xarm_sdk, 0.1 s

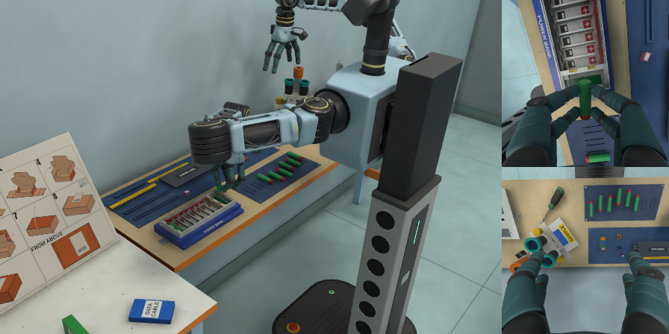R 456 -131 317, 0 0 -100, 0 100 0, 112, tips 19 -66 131, 19 66 131, -19 66 131, -19 -66 131. L 328 272 71, 0 15 -99, 98 -18 -2, 12, tips 19 14 131, 19 -14 130, -19 -14 131, -19 14 131. Base. Camera -564 1216 901, 56 -66 -51, -75 -66 3
right.set_servo_cartesian([455.8, -130.7, 316.6, 180.0, -0.1, -180.0])
right.set_gripper_position(850)
right.move_thumb(18.6, -65.8, 131.2)
right.move_index(18.6, 65.7, 131.2)
right.move_middle(-18.6, 65.7, 131.2)
right.move_ring(-18.6, -65.7, 131.2)
left.set_servo_cartesian([327.8, 271.6, 70.7, -178.6, -8.3, 79.7])
left.set_gripper_position(91)
left.move_thumb(18.9, 13.7, 130.5)
left.move_index(18.6, -14.5, 130.4)
left.move_middle(-18.6, -13.9, 130.7)
left.move_ring(-18.6, 14.3, 130.5)
base.move(0.0, 0.0, 0.0)

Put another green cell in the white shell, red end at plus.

right.set_servo_cartesian([455.8, -130.6, 316.6, 180.0, -0.1, -180.0])
left.set_servo_cartesian([328.0, 326.0, 70.2, -184.0, -11.3, 110.1])
left.set_gripper_position(0)
left.move_thumb(18.9, 6.5, 127.9)
left.move_index(18.6, -2.6, 125.8)
left.move_middle(-18.6, -1.9, 126.2)
left.move_ring(-18.6, 2.3, 125.9)
base.move(0.1, 0.1, 0.0)
